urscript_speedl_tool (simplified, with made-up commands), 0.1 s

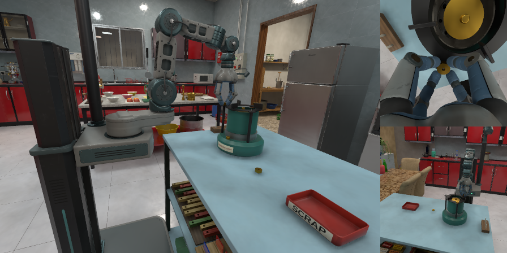R 176 138 897, 0 100 0, -73 0 -68, 23, tips 0 -22 158, 22 0 158, 0 20 159, -21 0 158. Base. Camera 374, 1 29 96, 100 -2 0

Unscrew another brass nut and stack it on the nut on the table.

speedl(in_tool([0.000, 0.000, 0.000, 0.00, 0.00, 0.00]), a=5)
rq_move(247)
set_thumb([0.000, 0.090, -0.048])
set_index([-0.130, 0.000, -0.088])
set_middle([0.000, -0.120, -0.088])
set_ring([0.120, 0.000, -0.078])
set_base([0.000, 0.000, 0.00])
